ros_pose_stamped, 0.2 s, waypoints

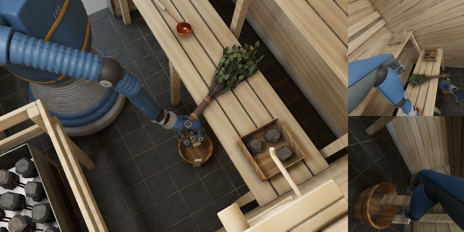R 798 -166 255, 40 -40 -83, 77 63 7, 23, tips 27 44 197, 27 113 199, 11 72 101, -18 68 90. L 591 109 1086, 0 0 -100, -100 0 0, 154, tips 26 17 196, 37 -167 198, 7 -168 200, -22 -169 194. Camera 840 -692 1903, -11 36 -93, 96 29 0
right_pose: {position: {x: 0.7979, y: -0.1659, z: 0.2554}, orientation: {x: 0.419, y: 0.859, z: -0.096, w: 0.279}}
right_gripper: {position: 0.0226}
right_thumb: {thumb_x: 0.0265, thumb_y: 0.0438, thumb_z: 0.1975}
right_index: {index_x: 0.0270, index_y: 0.1130, index_z: 0.1995}
right_middle: {middle_x: 0.0109, middle_y: 0.0716, middle_z: 0.1014}
right_ring: {ring_x: -0.0184, ring_y: 0.0682, ring_z: 0.0901}
left_pose: {position: {x: 0.5911, y: 0.1089, z: 1.0859}, orientation: {x: 0.707, y: -0.707, z: 0.000, w: 0.000}}
left_gripper: {position: 0.1536}
left_thumb: {thumb_x: 0.0264, thumb_y: 0.0173, thumb_z: 0.1964}
left_index: {index_x: 0.0371, index_y: -0.1671, index_z: 0.1985}
left_middle: {middle_x: 0.0071, middle_y: -0.1677, middle_z: 0.1996}
left_ring: {ring_x: -0.0221, ring_y: -0.1685, ring_z: 0.1937}

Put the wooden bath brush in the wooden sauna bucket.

right_pose: {position: {x: 0.7988, y: -0.1661, z: 0.2154}, orientation: {x: 0.414, y: 0.862, z: -0.085, w: 0.279}}
right_gripper: {position: 0.0070}
right_thumb: {thumb_x: 0.0287, thumb_y: 0.0679, thumb_z: 0.1908}
right_index: {index_x: 0.0304, index_y: 0.0883, index_z: 0.1937}
right_middle: {middle_x: 0.0110, middle_y: 0.0716, middle_z: 0.1013}
right_ring: {ring_x: -0.0184, ring_y: 0.0675, ring_z: 0.0909}
left_pose: {position: {x: 0.5907, y: 0.1091, z: 1.0860}, orientation: {x: 0.707, y: -0.707, z: -0.001, w: 0.000}}
